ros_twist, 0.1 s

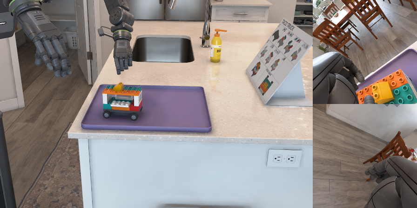R 577 -81 338, 0 0 -100, 100 0 0, 81, tips 13 -10 103, 18 89 104, 3 90 105, -11 90 102, -24 88 86. L 333 354 156, 3 -3 -100, -70 72 -4, 14, tips 14 -21 90, 14 -58 91, 6 -37 62, -8 -34 55, -18 -33 50. Base. Camera 1247 -535 588, -59 70 -40, 76 64 1

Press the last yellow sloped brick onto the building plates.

right_twist: {linear: {x: -0.004, y: 0.000, z: 0.002}, angular: {x: 0.00, y: 0.00, z: 0.00}}
right_gripper: {position: 0.081}
right_thumb: {thumb_x: 0.000, thumb_y: 0.000, thumb_z: 0.000}
right_index: {index_x: 0.000, index_y: 0.000, index_z: 0.000}
right_middle: {middle_x: 0.000, middle_y: 0.000, middle_z: 0.000}
right_ring: {ring_x: 0.000, ring_y: 0.000, ring_z: 0.000}
right_little: {little_x: 0.000, little_y: 0.000, little_z: 0.000}
left_twist: {linear: {x: -0.095, y: 0.062, z: -0.099}, angular: {x: -0.07, y: -0.18, z: 1.08}}
left_gripper: {position: 0.025}
left_thumb: {thumb_x: -0.005, thumb_y: 0.012, thumb_z: 0.001}
left_index: {index_x: 0.000, index_y: 0.000, index_z: 0.000}
left_middle: {middle_x: 0.000, middle_y: 0.000, middle_z: 0.000}
left_ring: {ring_x: 0.000, ring_y: 0.000, ring_z: 0.000}
left_little: {little_x: 0.000, little_y: 0.000, little_z: 0.000}
cmd_vel: {linear: {x: 0.000, y: 0.000}, angular: {z: 0.00}}
